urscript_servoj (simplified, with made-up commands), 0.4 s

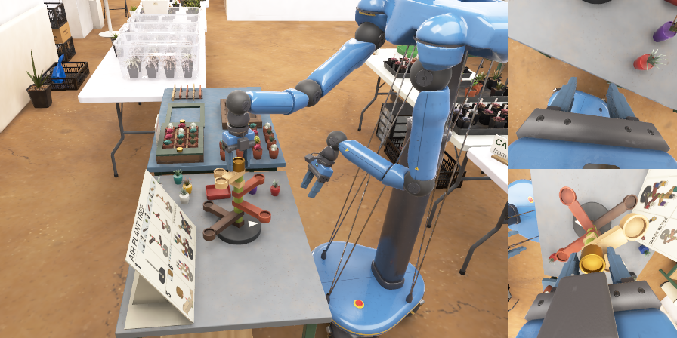R joints -31 60 45 0 -105 -77, 633 121 282, 0 0 -100, 95 32 0, 54. L joints -49 -14 119 -21 -91 -124, 346 34 91, 42 7 -90, 17 -98 0, 57. Torso joints 705. Base. Camera 790 1257 989, -15 -83 -53, -99 17 2
right: servoj([-0.5467, 1.0444, 0.7889, -0.0005, -1.8376, -1.3453])
right: rq_move(109)
left: servoj([-0.8539, -0.2512, 2.0766, -0.3727, -1.5828, -2.1633])
left: rq_move(101)
set_torso([0.705])
set_base([0.000, 0.000, 0.0000])

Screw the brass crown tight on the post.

right: servoj([-0.5458, 1.0386, 0.8018, 0.0043, -1.8419, -2.1964])
set_base([0.000, 0.000, -0.0003])
